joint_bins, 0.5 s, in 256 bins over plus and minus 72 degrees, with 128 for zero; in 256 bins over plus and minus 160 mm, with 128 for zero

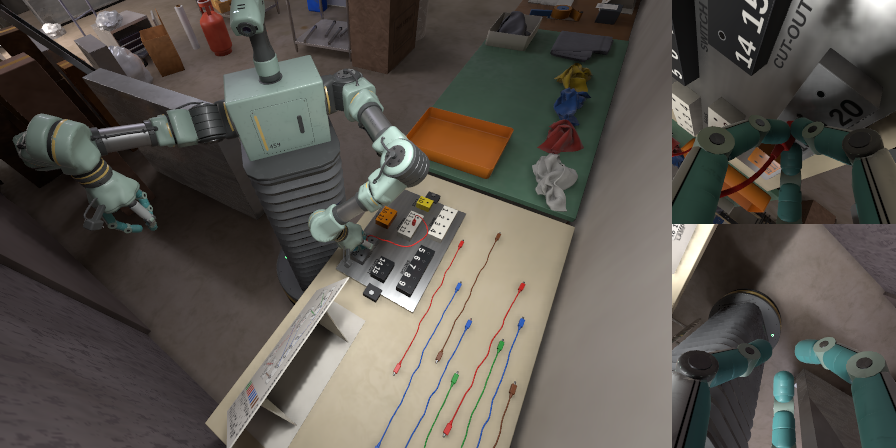R joints 132 67 -99 111 -121 145 -59, 365 -373 427, 0 1 -100, -65 -76 0, 23, tips 0 -20 147, 17 9 146, -17 9 146. L joints 93 10 -129 109 -120 102 -14, 367 161 76, -11 55 -83, 16 -82 -56, 9, tips 0 15 147, 9 2 141, -14 -1 144. Torso joints 438. Base. Camera 899 9 947, -59 7 -80, 25 96 -10

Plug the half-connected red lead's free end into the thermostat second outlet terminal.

128 128 128 128 128 128 128 41 128 128 128 128 128 128 128 128 128 126 128 127 127 127 127 128 0 128 129 128 128 128 128 128 128 128 128 128 128 128
